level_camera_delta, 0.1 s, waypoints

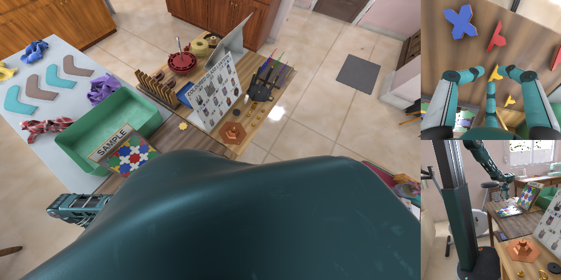R -461 772 -64, 0 100 0, -67 0 74, 30, tips 0 -23 153, 20 12 153, -20 12 153. Base. Camera 820, 0 91 41, 100 0 0

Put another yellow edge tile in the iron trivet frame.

R498508518500487500499t500500500i500500500m500500500 B500500500
